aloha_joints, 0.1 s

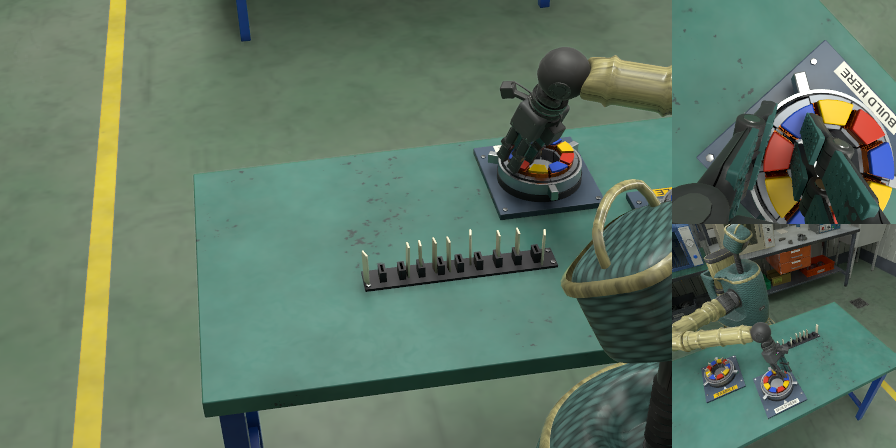R joints 132 64 61 107 94 74 36, 759 -392 86, 42 3 -91, 8 -100 1, 25. Torso joints 403. Base. Camera -492 737 1234, 68 -40 -61, -54 -84 -6
[2.300, 1.119, 1.071, 1.876, 1.648, 1.296, 0.634, 0.22, 0.403, 0.000, 0.000, 0.000]

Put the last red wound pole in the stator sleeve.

[2.308, 1.116, 1.075, 1.868, 1.659, 1.305, 0.628, 0.34, 0.403, 0.000, 0.000, 0.000]
